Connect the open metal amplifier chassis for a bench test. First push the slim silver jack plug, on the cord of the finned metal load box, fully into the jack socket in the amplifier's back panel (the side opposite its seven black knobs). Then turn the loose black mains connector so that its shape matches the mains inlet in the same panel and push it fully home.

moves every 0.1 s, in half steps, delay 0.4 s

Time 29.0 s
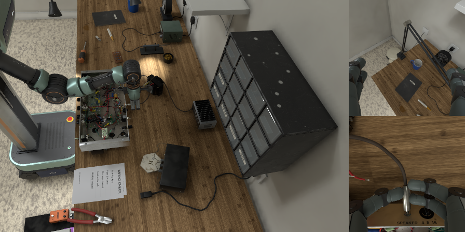C554 R474734430500599512520512403006t500487630i512510632m488510631e397695407 L388609633538569562586497450126t500575645i512426647m488426647e295608596

R489498496473500495500
R488498500447498489500
R488498500441498488500
R488500500439500488500
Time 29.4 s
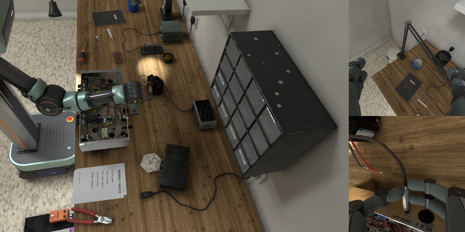C554 R473734430493588546517547413006t500487630i512509632m488510631e398693396 L388609633538569562586497450126t500575645i512426647m488426647e295607596

R487498498448500491500
R487500494487500498500
R486500490527500505500
R488500488544500509500
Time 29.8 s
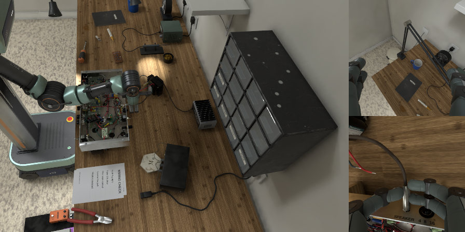C554 R472734430499599513520513403006t500487630i512509632m488510631e396696411 L388609633538569562586497450126t500575645i512426647m488426647e295607596

R486502488540500509500
R486500490523500506500
Rm500487493
hold
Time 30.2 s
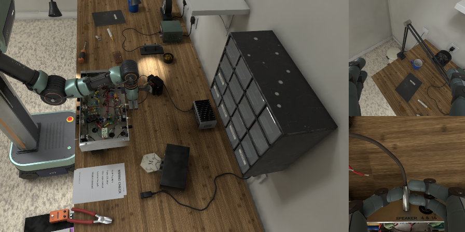C554 R472734430500599512520512403006t500486630i512509632m488509631e396696407 L388609633538569562586497450126t500575645i512426647m488426647e295607596

R487500496500500502500
hold
hold
R495498497
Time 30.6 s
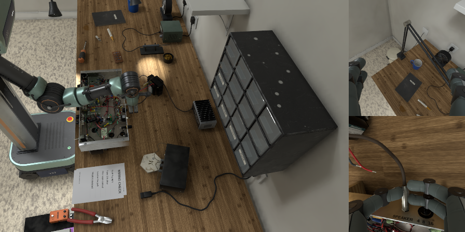C554 R472734430497597526520526405005t500486631i512509631m488509630e396696403 L388609633538569562586497450126t500575645i512426647m488426647e295608596

R500498498500500500500t500519486i500482486m500490495
R502498498t500507496i500493496m500496499
Rt500499500i500501500m500501500
Rt500498500i500502500m500502500
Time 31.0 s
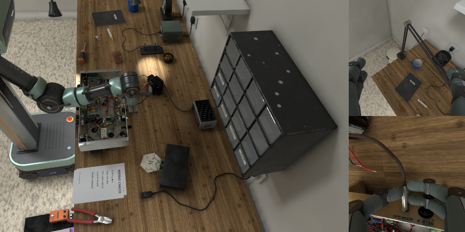C554 R471734430497596526519526405005t500486631i512509631m488509630e396695403 L388609633538569562586497450126t500575645i512426647m488426647e295607596

Rt500496500i500504500m500504500
Rt500495500i500505500m500505500
Rt500494499i500507500m500507500
Rt500498499
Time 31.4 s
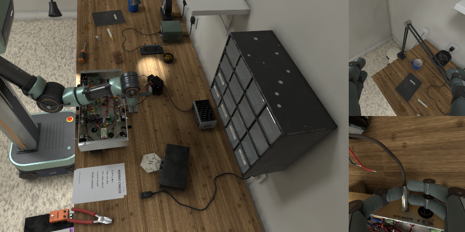C554 R471734430497596526519526405007t500485631i512509631m488509631e397695403 L387609633538569562586497450126t500575645i512426647m488426647e295607596

hold
Rt500502499
R498494498t500499499i500504499m500504500
R502472500t500496499i500506499m500506500
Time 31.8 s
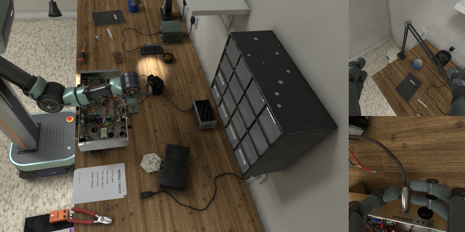C554 R472734429497596526519526405018t500480631i512515631m488515630e397695403 L387609633538569562586497450126t500575645i512426647m488426647e295607596

R506444499500500498500t500496500i500505500m500505500
R515422495497500492500
R521414490495504485500
R533404480491510469500
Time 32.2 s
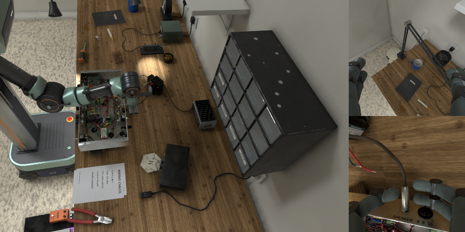C554 R472733430497596526519526405021t500480629i512518631m488518630e397695403 L387609633538569562586497450126t500575645i512426647m488426647e295607596

R542406470486514456500
R544434462482516444500
R540468461483516440500
R532492464484512444500
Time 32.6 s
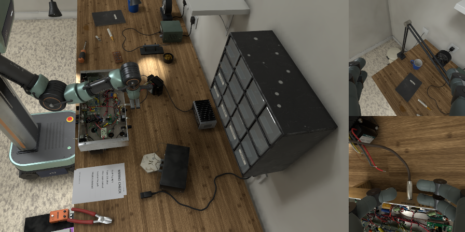C554 R476718429505597524519522404028t500477630i512522631m488522631e400692402 L388609633538569562586497450126t500575645i512426647m488426647e295607596

R521502470486508456500
R509504482492504475500
hold
hold
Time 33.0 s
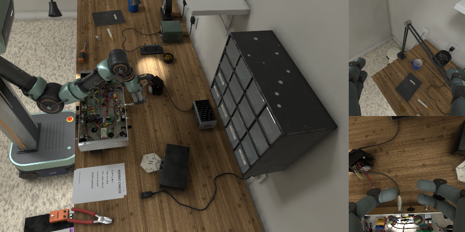C554 R486706421544589510514504401028t500477630i512522631m488522631e393697400 L387609633538569562586497450126t500575645i512426647m488426647e295607596

hold
hold
Ri500501500
Rt500494506i500506506m500506506
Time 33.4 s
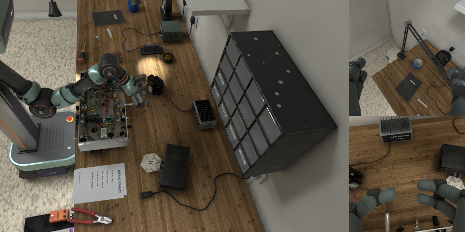C554 R488706418557582504511497401028t500477630i512522631m488522631e389700399 L387609633538569562586497450126t500575645i512426647m488426647e295607596

Rt500480515i500522515m500522515
Rt500460517i500540517m500540517
Rt500460511i500544510m500544510
Rt500468502i500531502
Rt500483498i500515498m500516498
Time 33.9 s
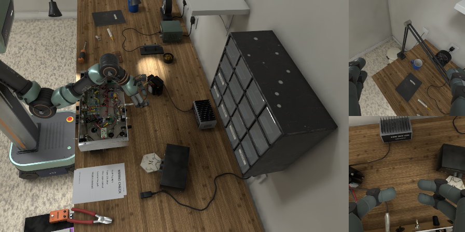C554 R488706418557582504511497401041t500470636i512529637m488529637e389700399 L387609633538569562586497450126t500575645i512426647m488426647e295607596

Rm500505499
Ri500502499
R501500492t500504500i500497500m500496500
R504508467495502497500t500512500i500488500m500488500
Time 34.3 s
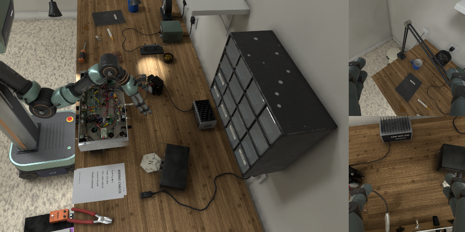C554 R488706418557582504511497401126t500428646i512572647m488572647e389700399 L387609633538569562586497450126t500575645i512426647m488426647e295607596

R509514434491502495500
R509518401485500495500t500510499i500490499m500490499
R510516381483500493500t500507499i500490499m500490499
R507512369481498495500t500506500i500489500m500489500
R507506365479498498500t500505500i500488500m500488500
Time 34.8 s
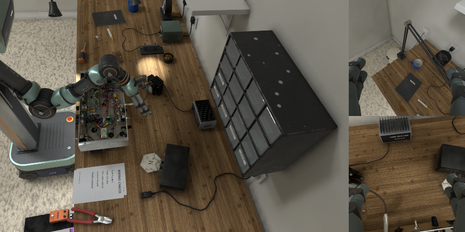C554 R489708414558581502511495401116t500433646i512566647m488566647e388700394 L387609633538569562586497450126t500575645i512426647m488426647e295607596

R505496365480500501500t500506500i500488500m500487500
R502488372483500505500t500507500i500488500m500488500
R497478368485502509500t500508500i500488500m500488500
R494474373488502512500t500509500i500488500m500488500
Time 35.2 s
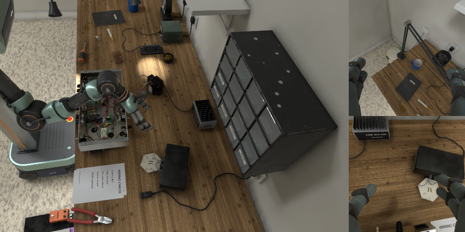C554 R491711390561579492511482402094t500442646i512553647m488553646e384695374 L387609633538569562586497450126t500575645i512426647m488426647e295607596

R489464370490504514500t500509500i500488500m500488500
R485460377492506514500t500509500i500489500m500489500
R482460398494506511500t500509500i500495500m500495500
R484464422497504509500t500511500i500495500m500495500
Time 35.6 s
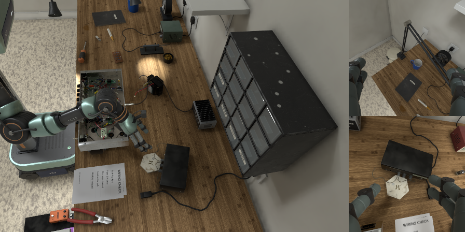C554 R492708363557580483512471405072t500450646i512539647m488539647e384684358 L388609633538569562586497450126t500575645i512426647m488426647e295607596

R490476455499502504500t500512500
Rt500503499i500496499m500496499
Rt500516496i500486497m500486497
Rt500503500i500498500m500498500
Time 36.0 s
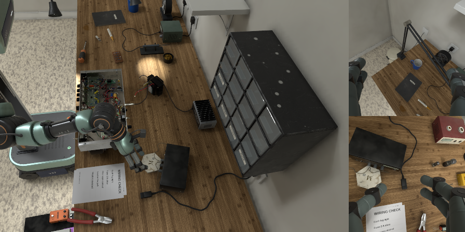C554 R489701339549584477512468406051t500461646i512529647m488529647e384672349 L387609632538569562586497450126t500575645i512426647m488426647e295607596

Rt500516497i500491498m500491498
Rt500497502i500507502m500507502
Ri500506501m500506501
R496498501
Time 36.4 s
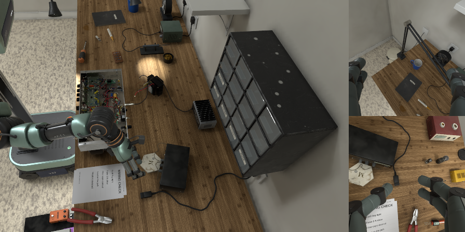C554 R488699336548585477511468406031t500473644i512521645m488521645e384671348 L388609632538569562586497450126t500575645i512426647m488426647e295607596

hold
hold
hold
R498500500
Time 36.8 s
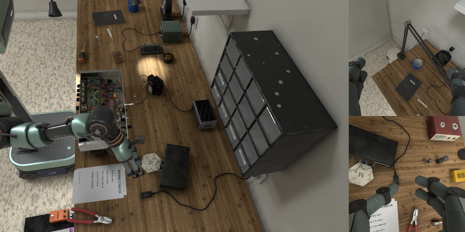C554 R488699336548585476511468406033t500474645i512524646m488524646e383671348 L387609632538569562586497450126t500575645i512426647m488426647e295607596

R498506500e503510504 L498506498e500504500
R498516500e503520504 L498516498e500516500
R498530498e502534502 L498530500e500530500
R498540498e500544502 L496542501e503548504
R498550500e500550502 L496552501e508568511
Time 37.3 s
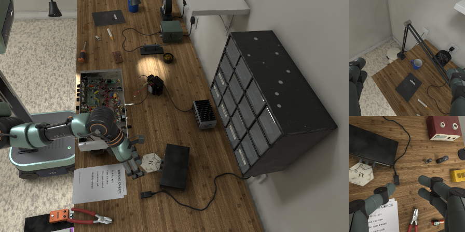C554 R488700336548585476511467406036t500473646i512526647m488526646e383672348 L387609632538569562586497450126t500575645i512426647m488426647e295607596

R498550500e501548504 L496552499e508566511
R498544500e500546502 L496546501e503550504
R498544498e500548502 L496546501e502548502
R498544498e502546502 L496544499e500544500
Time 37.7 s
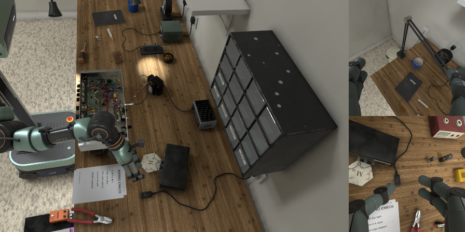C554 R488708336548585476511468406036t500473646i512526647m488526646e383680348 L388618632539569562586497449126t500575645i512426647m488426647e296618597

R498544498e502548502 L498544498e500544500
R498540500e502546502 L496540501e500540498
R498540500e502546502 L496542501e500540498
R498540500e502546502 L496540499e497536496
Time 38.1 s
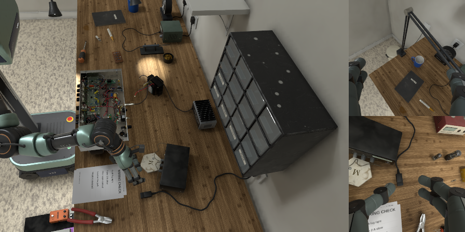C554 R488718336548585476511467406036t500473646i512526647m488526646e383689348 L388628632538569562586497450126t500575645i512426647m488426647e297629598

R498540500e502546502 L498542498e498538498
R498540500e502544502 L498540498e500538498
R498540500e502542502 L498540500e500540500
R498540498e500542502 L496540501e500542500
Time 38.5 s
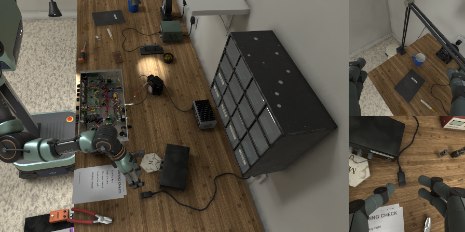C554 R488727336548585476511467406036t500473646i512526647m488526646e383698348 L387637632538569562586497450126t500575645i512426647m488426647e297637598

R498536498e502542502 L496536501e495528493
R498524498e504536499 L496524501e487504484
L496510499e490494488
hold
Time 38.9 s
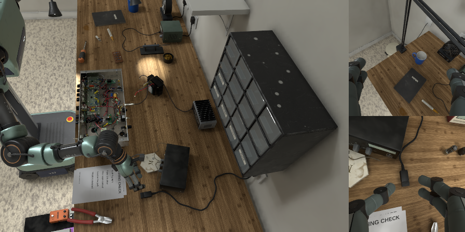C554 R488736336548585476511468406036t500473646i512526647m488526646e383707348 L388645632538569562586497450126t500575645i512426647m488426647e297646598

hold
hold
hold
R511502472502506502500
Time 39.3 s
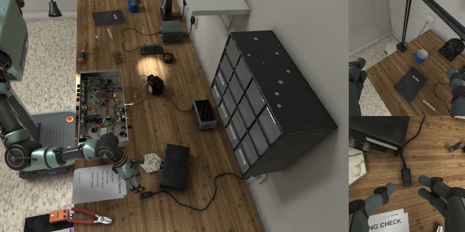C554 R488739336548585476511468406036t500473646i512526647m488526646e384711348 L387649632538569562586497450126t500575645i512426647m488426647e295646595

R525504445503510504500
R532512438508510509500
R531522446511508514500
R528528461513504516500
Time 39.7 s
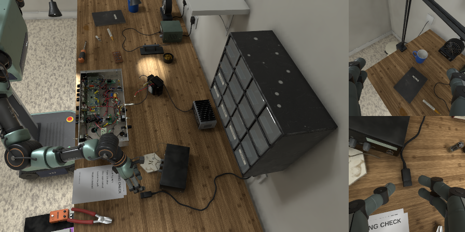C554 R489739334547585476510468406037t500472646i512526647m488526646e385711349 L387649632538569562586497450126t500575645i512426647m488426647e295647596

R521530494513496518500
R516530522514490520500
R512530536514488520500
R509532537511488516500
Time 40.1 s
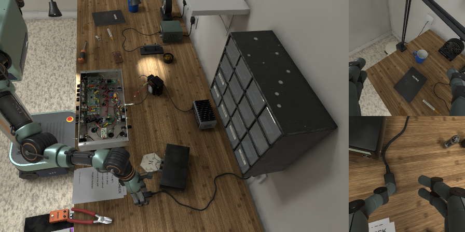C554 R495743323538590480507476403037t500472646i512526647m488526646e398707358 L388649632538569562586497450126t500575645i512426647m488426647e295647596

R506534532508490511500
R501536516505494505500
R497536507
R496526501500500500500
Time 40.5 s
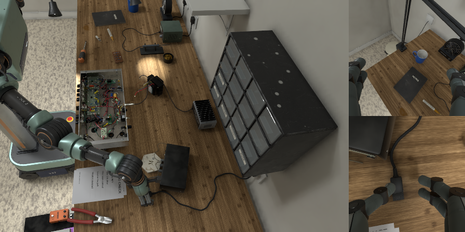C554 R498750329526596492518487402037t500472646i512526647m488526646e410697367 L387649632538569562586497450126t500575645i512426647m488426647e295647596

Rt500504500i500497500m500497500
Rt500505500i500495500m500495500
R498504498t500505500
Rt500505500i500495500m500495500
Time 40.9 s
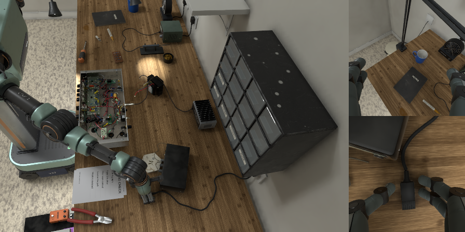C554 R498757331524597495521490403037t500472646i512526647m488526646e413692370 L387649632538569562586497450126t500575645i512426647m488426647e295647596

Rt500505500i500495500m500495500
Rt500505500i500495500m500495500
Rt500505500i500495500m500495500
Rt500501500i500495500m500495500
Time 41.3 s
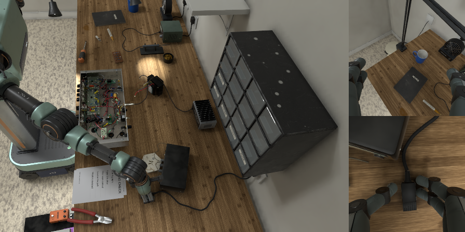C554 R498757332524597495521490403028t500477646i512522647m488522646e414692370 L387649633538569562586497450126t500575645i512426647m488426647e295647596

Rt500506498i500496499m500496499
Rt500521491i500484494m500485494
Rt500535480i500475487m500475487
Rt500538477i500471485m500471485
Rt500537477i500471485m500471485 L498498498
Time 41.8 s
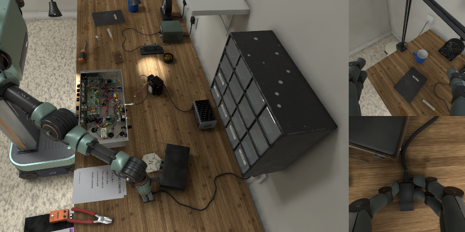C554 R498757331524597495521490403021t500479646i512517647m488517647e414692370 L387649633538569562586497450126t500575645i512426647m488426647e295647596

R496500499t500535478i500475487m500469484
hold
hold
hold
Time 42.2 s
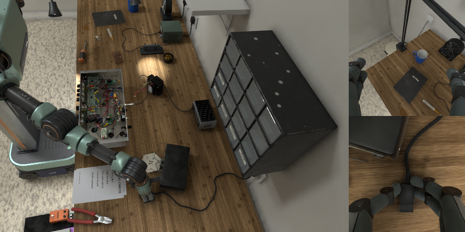C554 R498758331524597495521490403014t500484644i512513645m488517646e414692370 L387649632538569562586497450126t500575645i512426647m488426647e295647596

R498490498
R498478498i500477489
R500464490497502496500
R501460482492506491500
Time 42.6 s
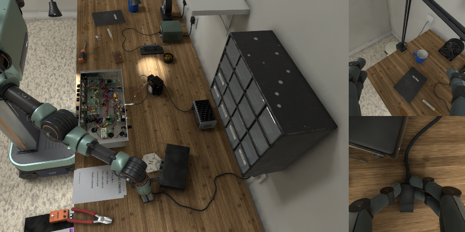C554 R498758331524597495520489403013t500484644i512512644m488517646e413693370 L387649632538569562586497450126t500575645i512426647m488426647e295647596

R500460478487508484500
R499468482484506480500t500534480m500467483
R497472484482506477500
R500472488482506477500
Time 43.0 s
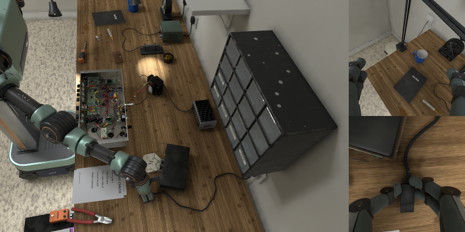C554 R499752329526596492518487403013t500484644i512512645m488517646e411696368 L388649632538569562586497450126t500575645i512426647m488426647e295647596

R495470507484502476500
R490470536485494474500
R489480543491492481500
R492488526
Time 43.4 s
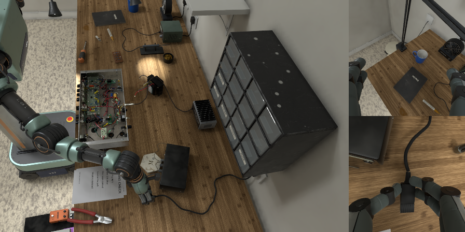C554 R499746325539589478511472405013t500484644i512512645m488517646e401708361 L387649632538569562586497450126t500575645i512426647m488426647e295647596

hold
hold
hold
hold
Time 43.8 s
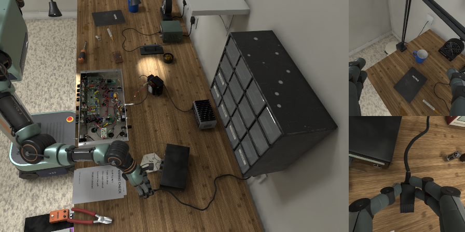C554 R498742331551582474510464407013t500484644i512512645m488517646e392714356 L387649632538569562586497450126t500575645i512426647m488426647e295647596

hold
R498496498t500533480m500467482
hold
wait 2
R498492500 L498494500
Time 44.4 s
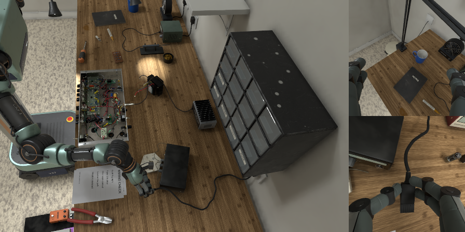C554 R498742331551582474510465407013t500484644i512512645m488517646e392713356 L387649632538569562586497450126t500575645i512426647m488426647e295647596

R498484500e500488502 L498486500e500484500
R498470500e500472502 L496472499e502476502
R498458498e500460502 L496460499e503464504
R498450500i500478489m500466481e500456500 L496450501e497444494
R498442500e502454500 L498444500e494430487
R498446500e502456500 L498446500e496436490
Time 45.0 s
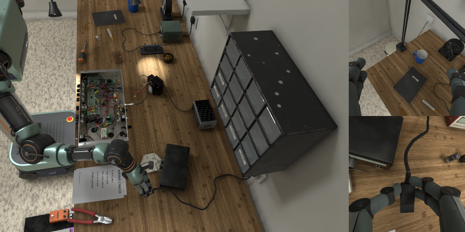C554 R498740331551582474510465407013t500484644i512512645m488517646e392711356 L388647632538569562586497450126t500575645i512426647m488426647e295644595

R498454498e500458502 L498454498e500452498
R500456500e500458502 L496456501e500456500
R498456500e500458502 L496458501e502460502
R498456500e500458502 L498456500e502458502
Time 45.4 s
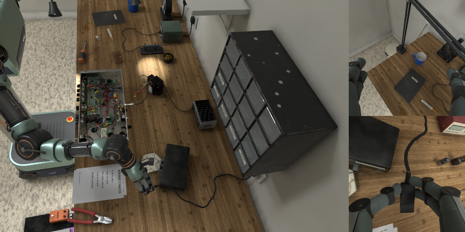C554 R498729331551582474510465407013t500484644i512512645m488517646e392701356 L387637632538569562586497450126t500575645i512426647m488426647e294632594

R498452498e500456500 L498452498e500452498
R498452500500500498500e500456502 L498452498e500450498
R498454500e500456500 L496456501e502456502
R498452500e500456502 L496456501e502456502
